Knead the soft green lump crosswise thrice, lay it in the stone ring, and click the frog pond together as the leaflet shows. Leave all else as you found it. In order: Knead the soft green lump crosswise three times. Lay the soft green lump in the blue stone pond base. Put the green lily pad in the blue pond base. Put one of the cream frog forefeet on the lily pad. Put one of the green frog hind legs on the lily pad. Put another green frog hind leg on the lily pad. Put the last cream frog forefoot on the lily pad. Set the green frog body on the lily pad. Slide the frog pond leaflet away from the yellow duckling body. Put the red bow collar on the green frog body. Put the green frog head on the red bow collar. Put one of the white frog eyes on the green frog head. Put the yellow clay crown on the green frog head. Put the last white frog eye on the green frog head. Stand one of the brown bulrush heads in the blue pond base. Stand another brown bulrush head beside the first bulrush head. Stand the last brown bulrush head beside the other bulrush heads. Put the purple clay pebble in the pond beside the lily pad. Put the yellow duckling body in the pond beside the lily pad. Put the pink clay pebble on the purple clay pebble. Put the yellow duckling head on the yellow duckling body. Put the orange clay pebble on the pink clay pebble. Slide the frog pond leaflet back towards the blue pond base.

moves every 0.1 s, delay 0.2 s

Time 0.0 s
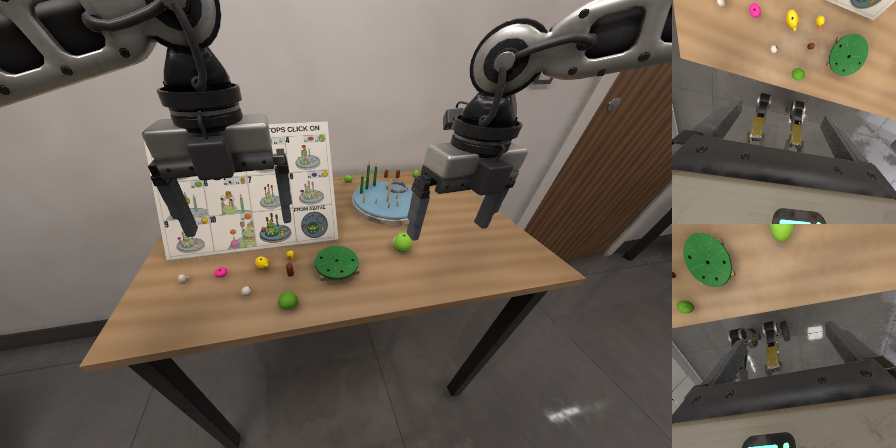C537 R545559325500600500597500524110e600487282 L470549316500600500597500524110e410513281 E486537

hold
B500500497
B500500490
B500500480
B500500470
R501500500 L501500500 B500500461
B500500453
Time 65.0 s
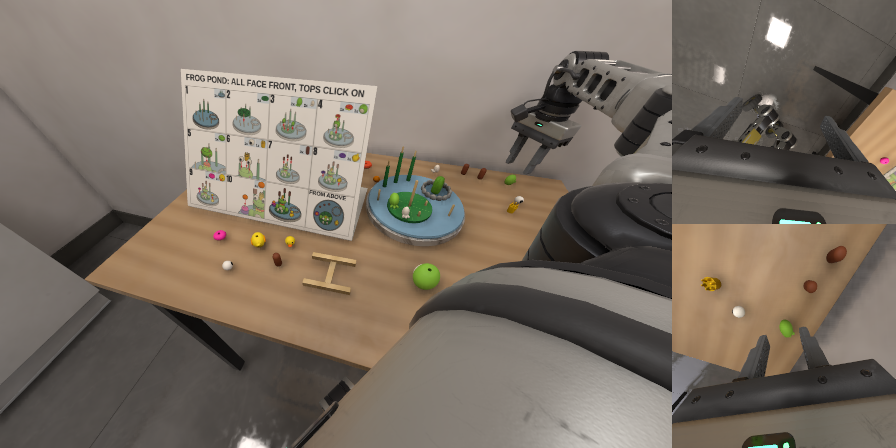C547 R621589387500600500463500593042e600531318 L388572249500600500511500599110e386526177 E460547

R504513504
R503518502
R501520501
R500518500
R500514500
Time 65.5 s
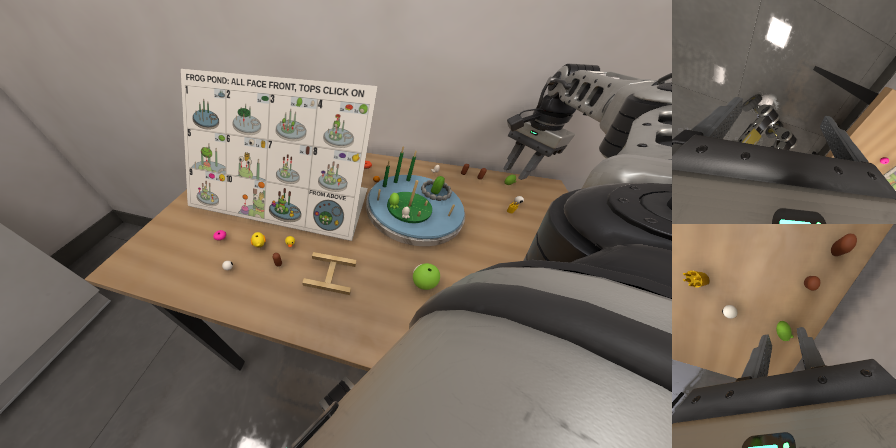C547 R623597388500600500462500593036e597532321 L388572249500600500511500599110e386526177 E460547

R500510500
R500506500
hold
hold
R500499500500500500474
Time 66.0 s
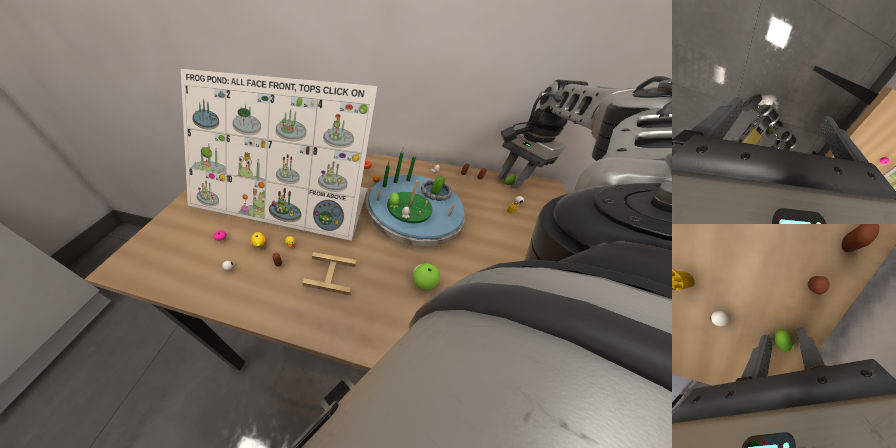C547 R622601388500600500462500593036e596534322 L388572249500600500511500599110e386526177 E460547

hold
hold
hold
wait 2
R501490500
R500479500500499500500
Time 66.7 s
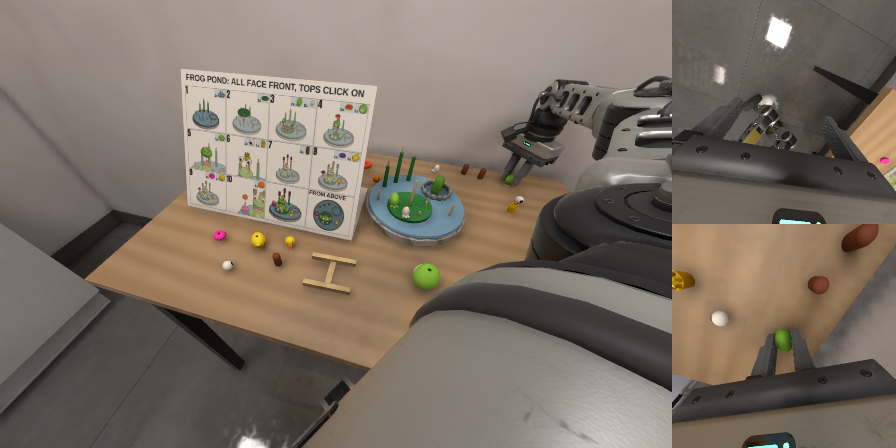C547 R622601388500600500462500593021e596533322 L388572249500600500511500599110e386526177 E460547

R497471497500494500500
R494470493500487500500
R490477488500478500500
R486487484500471500500e518499476 Le499500500
R485494482500467500500
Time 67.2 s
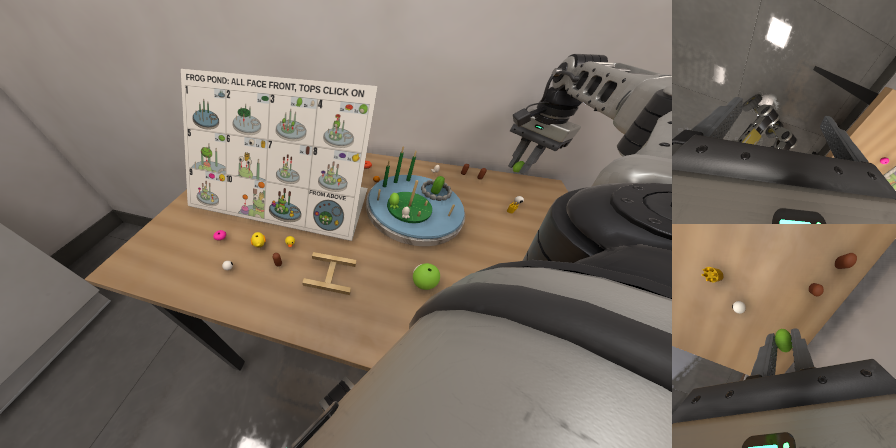C547 R620588385501600500445500583021e602530315 L388572249500600500511500599110e386526177 E460547

R484496482499466501500
R484496483499466501500
R483496484499466501500
R483497485500466500500
R483497485500466500500e507501487
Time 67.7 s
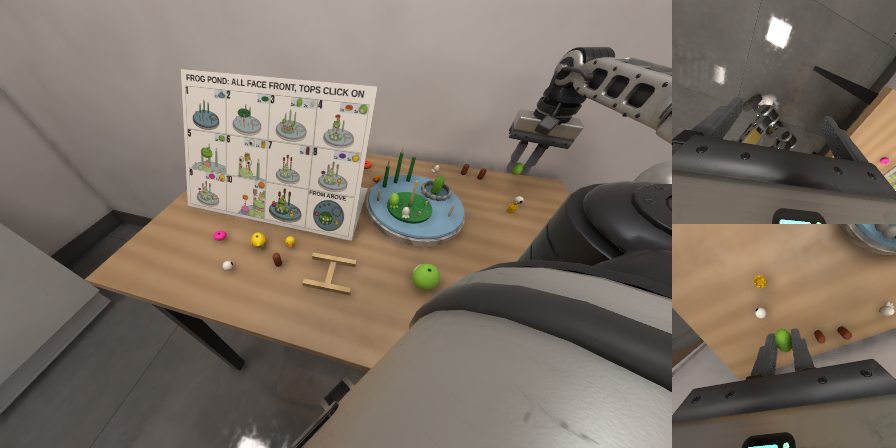C547 R611585376500600500406500534021e609530304 L388572249500600500511500599110e386526177 E460547

R483496486499466500500e505502489
R482496487499466501500e504501491
R481496487500466501500e504501491
R482496487500466500500
R481496489500466500500
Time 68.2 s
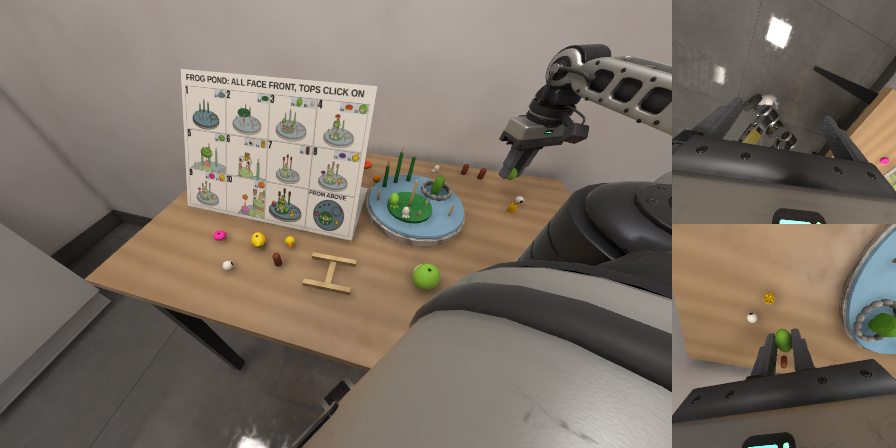C547 R601583368500600500405500469021e612530297 L388572249500600500511500599110e386526177 E460547

R481497490499466500500
R481497490499466500500
R480496490499466501500e501502498
R480496491500465501500e501504498
R480496492500465500500e500502500
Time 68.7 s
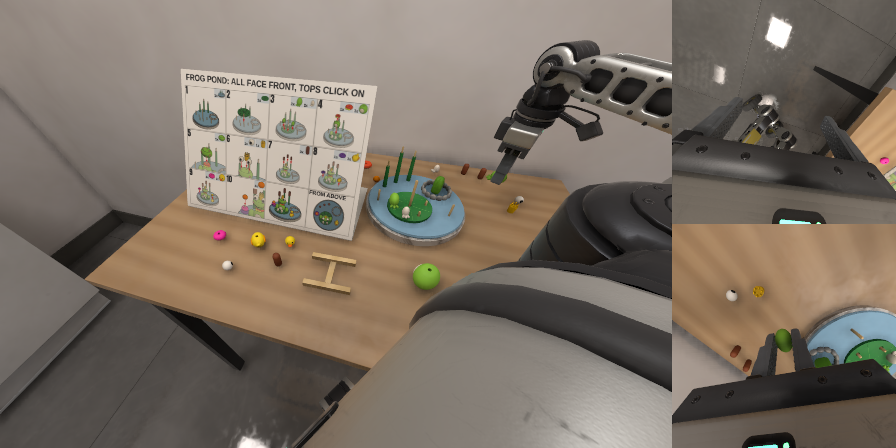C547 R591581362500600500443500418021e613529294 L388572249500600500511500599110e386526177 E460547

R480496492500466500500e499500502
R478496493500466500500e499500503
R478497494499466500500e498502506
R478496495499466501500
R478496496500466501500
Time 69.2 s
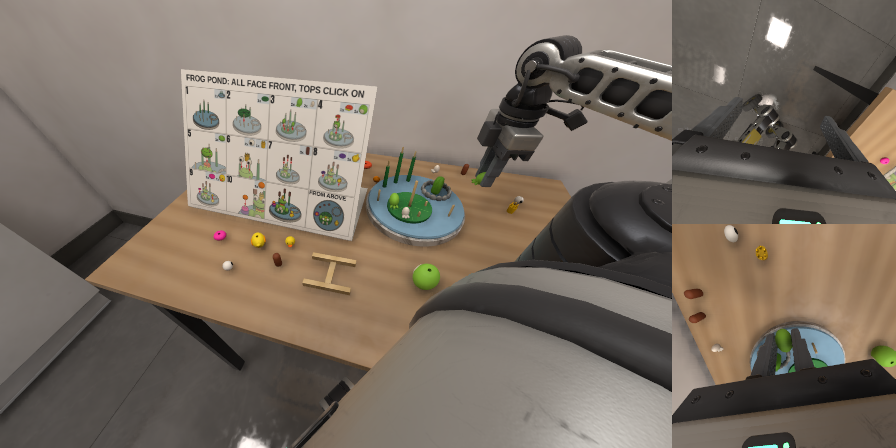C547 R579579358500600500506500400021e613530295 L388572249500600500511500599110e386526177 E460547

R478496496500466500500
R478497496500466500500
R477497497500466500500
R477496498500466500500
R476497499499466500500e494503515
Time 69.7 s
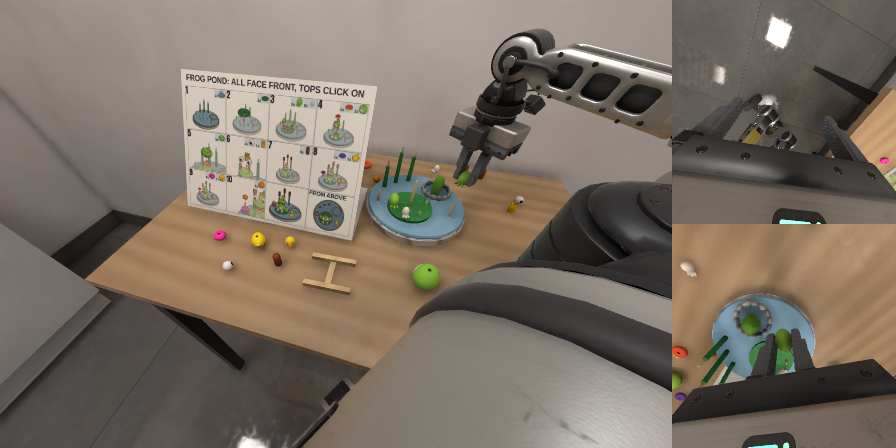C547 R567577356500600500565500424021e611530300 L388572249500600500511500599110e386526177 E460547

R476499499499467501500e493504515
R477502500500468501500
R483513500500475500500
R490523500500485500500
R495524500500493500500
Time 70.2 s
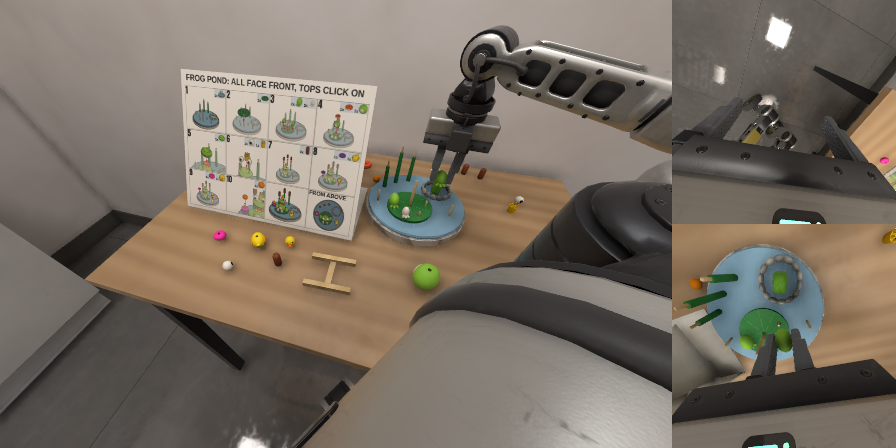C547 R555578356500600499596500473021e608530307 L388572249500600500511500599110e386526177 E460547

R498519500
R500510500
hold
R500500500
R500500500
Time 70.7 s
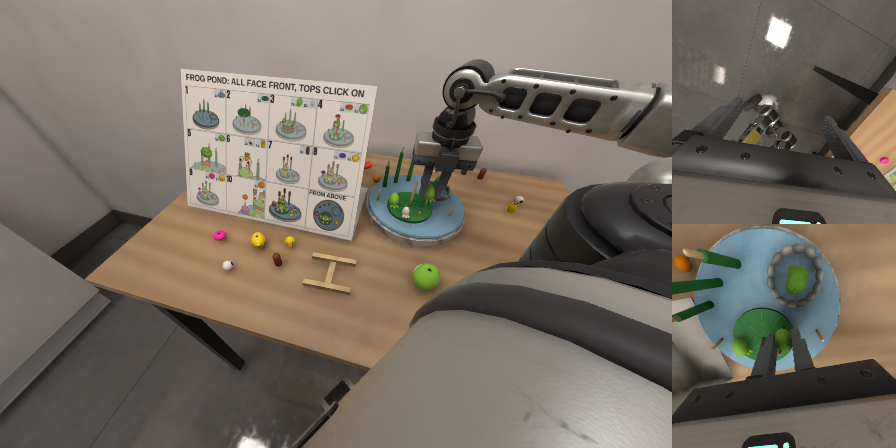C547 R554586356500600499598500479021e607530308 L388572249500600500511500599110e386526177 E460547

hold
R500502500501499500500
R500504500
R500505500
R500505500
R500505500
R500505500
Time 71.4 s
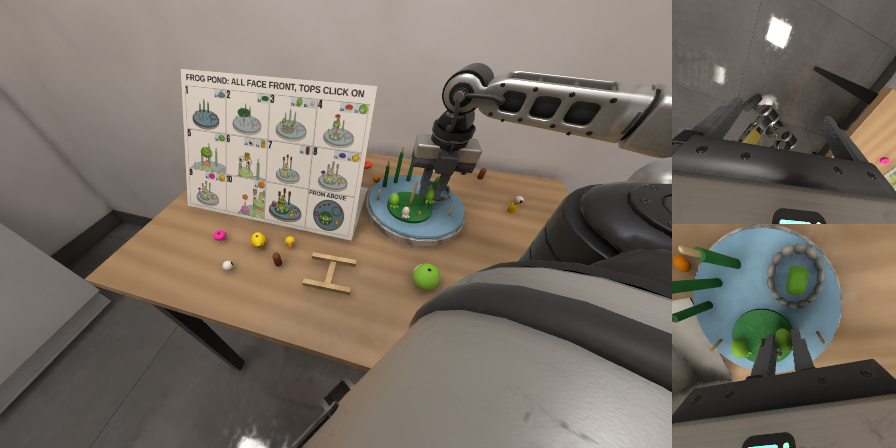C547 R554588356500600500598500480021e607530308 L388572249500600500511500599110e386526177 E460547

R500505500
R500505500
R500505500
R499505500
R500505500
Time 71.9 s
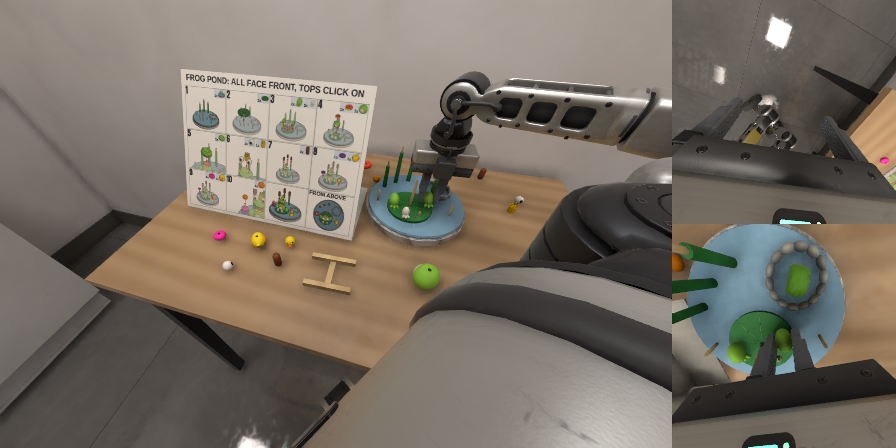C547 R554591356500600500598500480021e607530308 L388572249500600500511500599110e386526177 E460547

R500504500
R500503500
hold
R500501500
R500500500
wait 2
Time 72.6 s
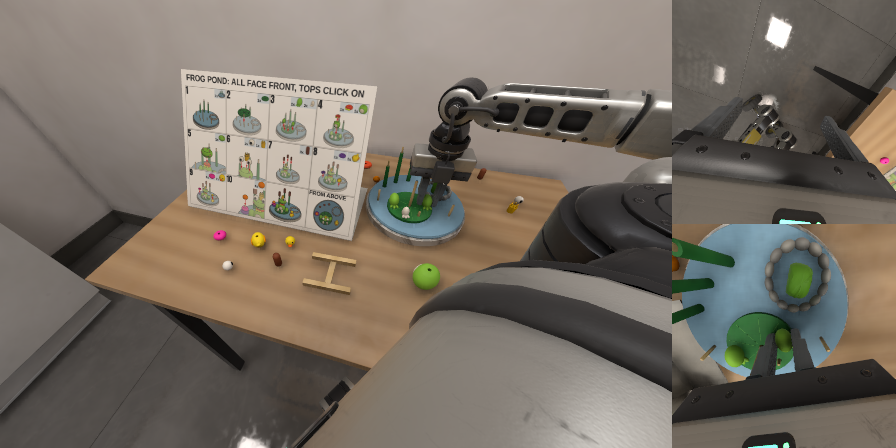C547 R554592356500600500598500480021e607530308 L388572249500600500511500599110e386526177 E460547

R500499500500500500514
R500499500500500500507
hold
hold
hold
hold
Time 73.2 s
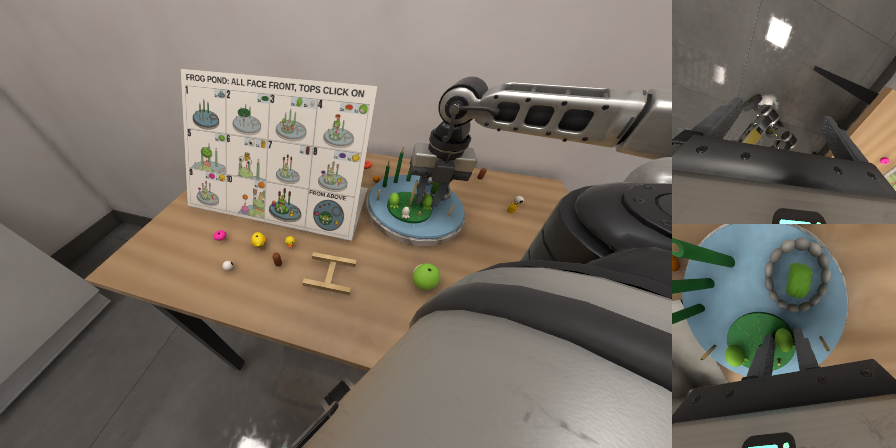C547 R554592356500600500598500480028e607530308 L388572249500600500511500599110e386526177 E460547

R500495500
R500486500
R500474500
R500462501500501500500
R503464507500508500500
R508476516500518500500
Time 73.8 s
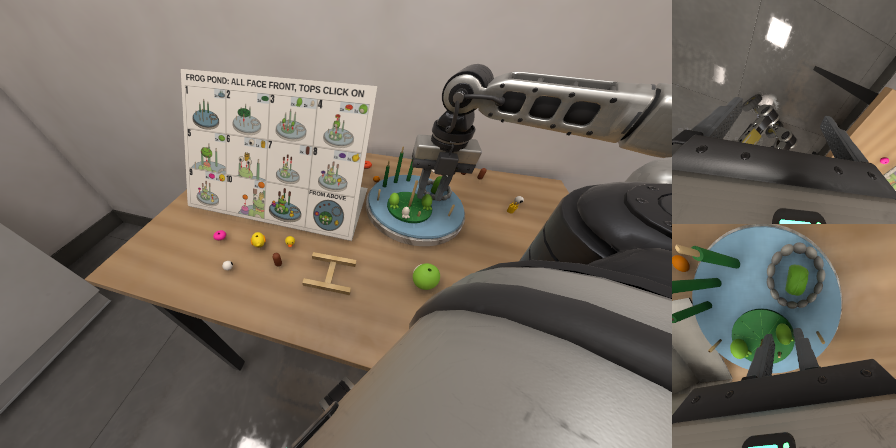C547 R554584356500600500598500480028e607529307 L388572249500600500511500599110e386526177 E460547

R511489524500526500508
R512500526500530500500
R513506527500530500500
R514508527500530500500
R513509527500530500500
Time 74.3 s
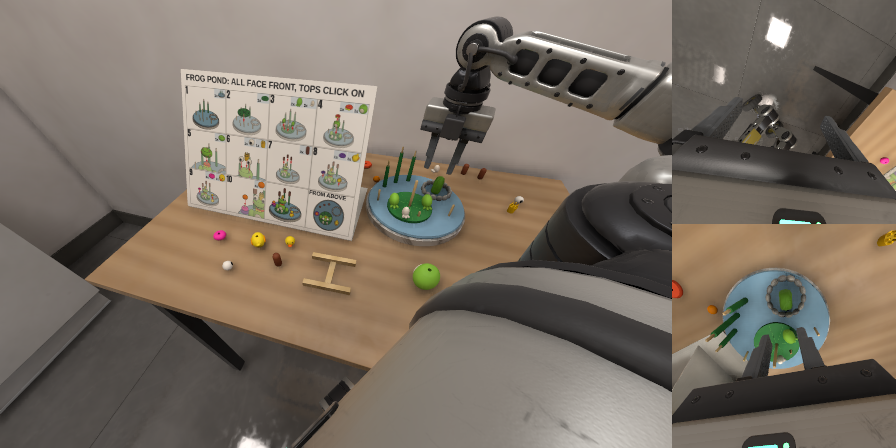C547 R559575366500600500581500442036e604529312 L388572249500600500511500599110e386526177 E460547

R513508527500530500500
R513508527501530500500
R513509527501530500500
R513509527501530500500
R512509526500529500500
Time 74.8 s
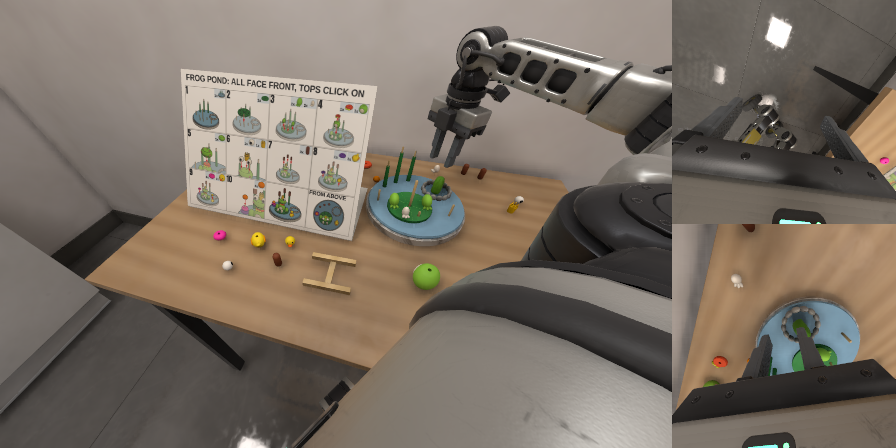C547 R566580381499600500536500407036e599530318 L388572249500600500511500599110e386526177 E460547

R512509526500529500500
R513510527501530499500
R512510525501527499500e484501516
R510510521500522500500e485500514
R507509516501517500500
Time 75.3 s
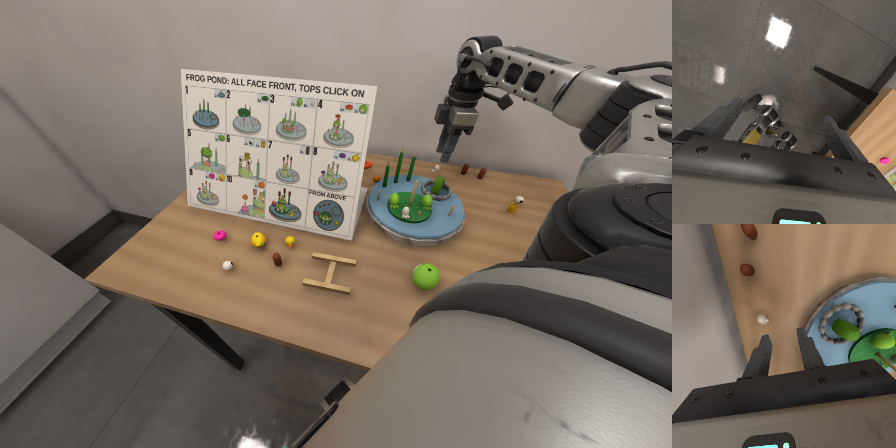C547 R573585396500600500481500402036e591532327 L388572249500600500511500599110e386526177 E460547

R505508511501512500500
R504505506500507500500
hold
R500501500
hold
